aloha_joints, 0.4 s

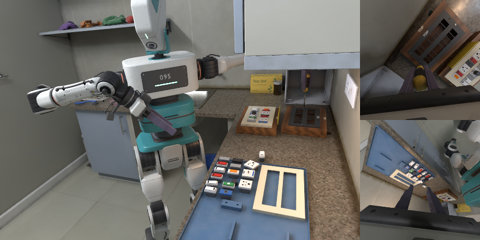R joints 98 52 -83 110 121 -65 -34, 421 -60 284, 0 67 -75, -100 0 0, 46. L joints 94 109 -75 38 74 -100 116, 36 831 175, 1 1 -100, 16 -99 -1, 29. Torso joints 381. Base. Camera 1238 -209 666, -90 21 -39, 27 96 -11
[1.646, 1.907, -1.308, 0.659, 1.295, -1.740, 2.030, 0.23, 1.708, 0.909, -1.443, 1.921, 2.120, -1.137, -0.586, 0.36, 0.381, 0.000, 0.000, 0.000]

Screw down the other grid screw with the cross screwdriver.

[1.614, 1.896, -1.316, 0.626, 1.336, -1.728, 1.168, 0.00, 1.709, 0.906, -1.443, 1.920, 2.119, -1.137, -0.583, 0.36, 0.381, 0.000, 0.000, 0.000]
